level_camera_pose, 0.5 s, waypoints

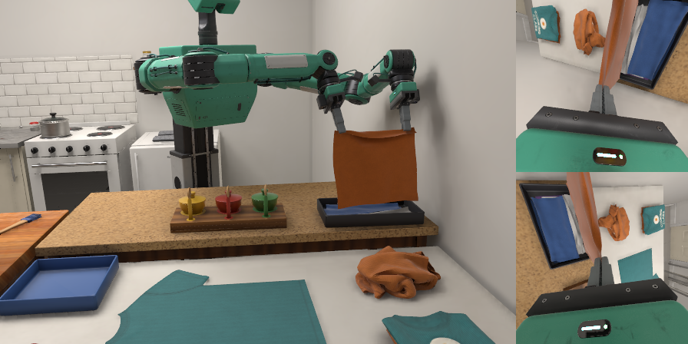R 238 212 1304, 20 89 -42, 2 -43 -90, 2. L 431 213 1313, 1 91 -42, -3 42 91, 2. Base. Camera 503, -1 25 97, 100 3 0
R559553576520589458502457410002 L608553578501591458497542591002 B500500500

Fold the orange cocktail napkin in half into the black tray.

R560553576521589459503457410000 L608553578501591458498542591000
